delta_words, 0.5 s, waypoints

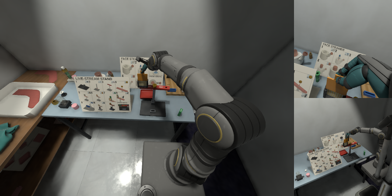R -28 373 508, -50 86 12, 21 -1 98, 0, tips 12 32 104, 20 42 106, 6 44 105. Base. Head 2 52. Camera 1543, 0 78 62, 100 0 0

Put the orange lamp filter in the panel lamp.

R down 12 tipaway 0t504510497i499497498m499496498 B500500500 E499499
